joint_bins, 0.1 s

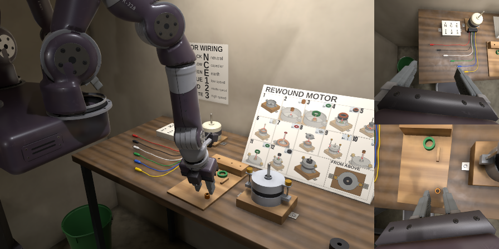R joints 30 22 95 59 130 21 9, 357 -288 52, 39 9 -92, 21 -98 -1, 32. L joints 22 6 34 125 119 19 29, 401 256 293, 48 -12 -87, -22 -98 1, 94. Torso joints 878. Base. Camera -279 -745 571, 72 58 -37, 61 -79 -5

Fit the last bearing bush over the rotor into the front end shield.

127 134 127 123 128 128 128 57 128 128 128 128 128 128 128 255 128 128 128 128
